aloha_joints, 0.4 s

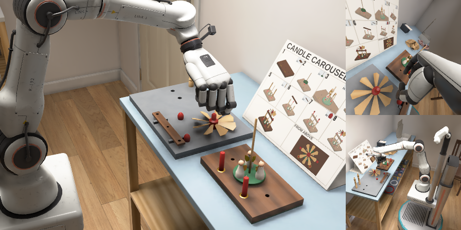R joints -16 12 98 -67 88 75, 615 9 947, 0 -4 -100, 30 -95 3, 18, tips 24 39 154, 24 94 157, 9 62 105, -14 57 94, -30 55 84. Torso joints 378. Base. Camera 129 -967 1609, 29 80 -53, 94 -34 0
[-0.274, 0.212, 1.703, -1.164, 1.540, 1.313, 0.13, 0.024, 0.039, 0.154, 0.024, 0.094, 0.157, 0.009, 0.062, 0.105, -0.014, 0.057, 0.094, -0.030, 0.055, 0.084, 0.378, 0.000, 0.000, 0.000]

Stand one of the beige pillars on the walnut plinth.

[-0.401, 0.245, 1.605, -1.120, 1.474, 1.184, 0.13, 0.024, 0.039, 0.154, 0.024, 0.094, 0.157, 0.009, 0.062, 0.106, -0.014, 0.058, 0.094, -0.030, 0.055, 0.084, 0.378, 0.000, 0.000, 0.000]
